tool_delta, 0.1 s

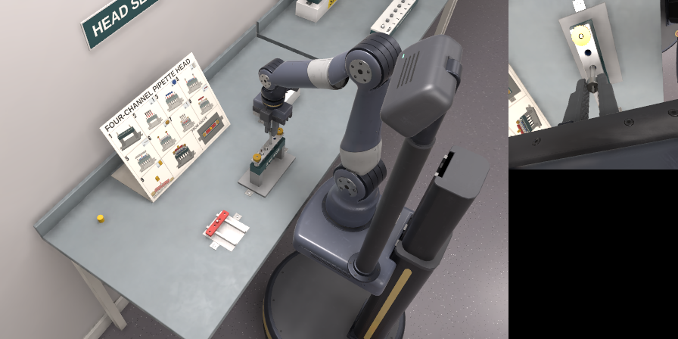R 59 1068 971, -1 100 -1, 83 0 -56, 14. Base. Camera 1262, 0 79 61, 100 -1 0

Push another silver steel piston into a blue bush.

R500500517500500500486 B500500500
